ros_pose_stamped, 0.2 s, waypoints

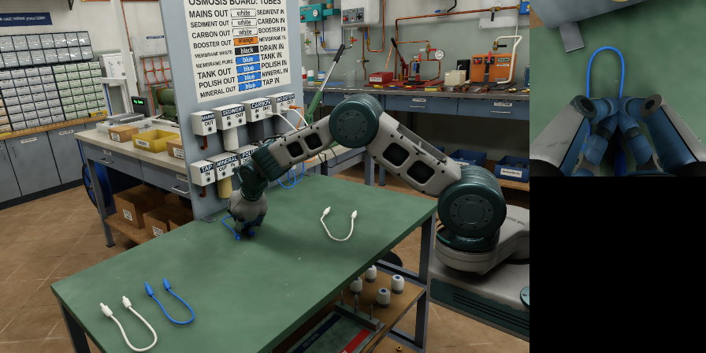R 680 250 23, 56 -20 -80, -77 -47 -43, 2, tips 0 -10 160, 12 0 160, 0 11 159, -11 0 159. Base. Camera -133 903 538, 69 -64 -34, -70 -71 -8
pose: {position: {x: 0.6795, y: 0.2498, z: 0.0226}, orientation: {x: -0.800, y: 0.510, z: -0.308, w: 0.070}}
gripper: {position: 0.0021}
thumb: {thumb_x: 0.0000, thumb_y: -0.0102, thumb_z: 0.1600}
index: {index_x: 0.0116, index_y: 0.0000, index_z: 0.1602}
middle: {middle_x: 0.0000, middle_y: 0.0108, middle_z: 0.1588}
ring: {ring_x: -0.0106, ring_y: 0.0000, ring_z: 0.1590}
base: {forward: 0.0000, left: 0.0000, turn_left: 0.000}

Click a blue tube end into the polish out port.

pose: {position: {x: 0.6567, y: 0.2548, z: 0.0274}, orientation: {x: -0.801, y: 0.511, z: -0.306, w: 0.068}}
gripper: {position: 0.0000}
thumb: {thumb_x: 0.0000, thumb_y: -0.0021, thumb_z: 0.1572}
index: {index_x: 0.0023, index_y: 0.0000, index_z: 0.1578}
middle: {middle_x: 0.0000, middle_y: 0.0034, middle_z: 0.1573}
ring: {ring_x: -0.0021, ring_y: 0.0000, ring_z: 0.1575}
base: {forward: 0.0001, left: 0.0000, turn_left: 0.000}
